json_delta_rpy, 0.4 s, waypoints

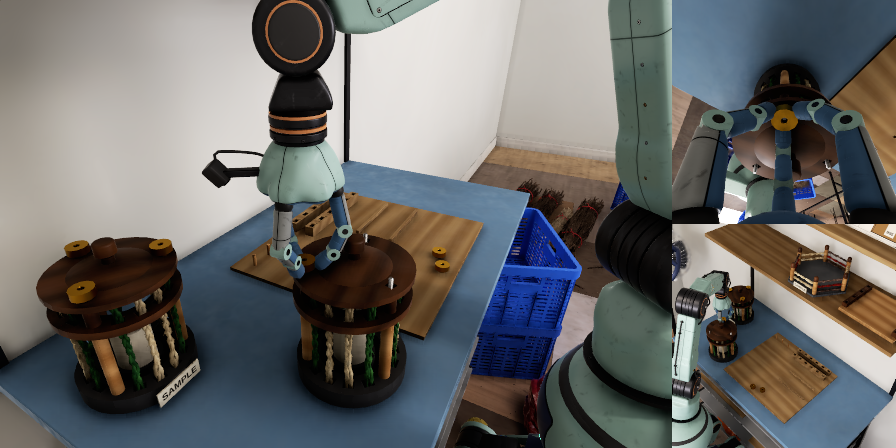R 345 217 990, 0 0 -100, 11 -99 0, 20, tips 0 -18 146, 16 9 146, -16 8 146. Base. Camera 103 558 1258, 44 -77 -47, -87 -50 0

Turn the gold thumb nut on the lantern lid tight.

{"arm": {"position": {"x": 0.7, "y": -0.8, "z": 0.1}, "rotation": {"roll": 0.0, "pitch": 0.1, "yaw": -47.5}, "grip": 0.16, "thumb": {"thumb_x": 0.0, "thumb_y": -2.4, "thumb_z": 0.3}, "index": {"index_x": 1.7, "index_y": 1.6, "index_z": 0.1}, "middle": {"middle_x": -2.3, "middle_y": 0.9, "middle_z": 0.3}}}
